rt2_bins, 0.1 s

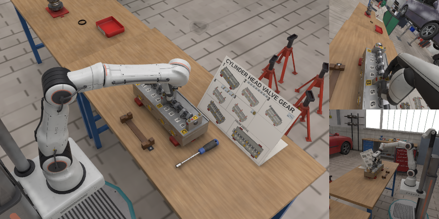R 596 -63 157, -1 0 -100, 58 82 0, 1, tips 25 50 154, 26 84 157, 9 61 105, -14 57 93, -30 56 84. Base. Camera -44 -783 1178, 43 49 -76, 75 -66 0

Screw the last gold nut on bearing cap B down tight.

0 126 130 128 128 128 128 252 128 128 128 128 128 128 128 128 128 128 128 128 128 128 128 128 128 128
